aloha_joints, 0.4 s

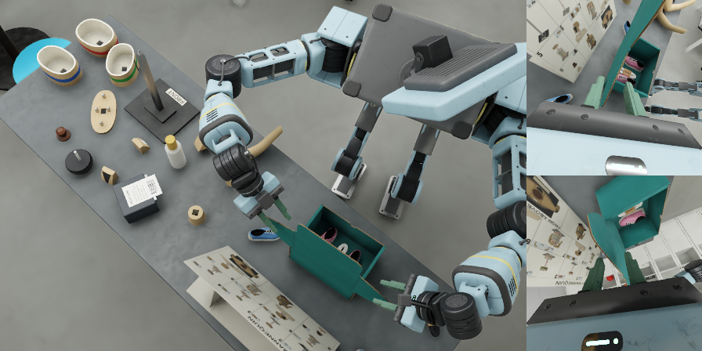R joints 139 47 -83 84 -58 71 -27, 627 -173 235, 17 66 -73, -92 37 13, 36. L joints 134 20 -69 42 117 -95 -57, 685 120 240, -8 -68 -73, -99 0 12, 36. Torso joints 220. Base. Camera 1027 2 1456, -37 -20 -91, -44 90 -2
[2.332, 0.342, -1.196, 0.729, 2.049, -1.660, -0.999, 0.32, 2.419, 0.812, -1.450, 1.470, -1.020, 1.232, -0.471, 0.33, 0.220, 0.000, 0.000, 0.000]

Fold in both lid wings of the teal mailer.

[2.305, 0.307, -1.204, 0.737, 2.037, -1.645, -0.946, 0.06, 2.419, 0.788, -1.479, 1.472, -1.030, 1.215, -0.422, 0.06, 0.221, 0.000, 0.000, 0.000]
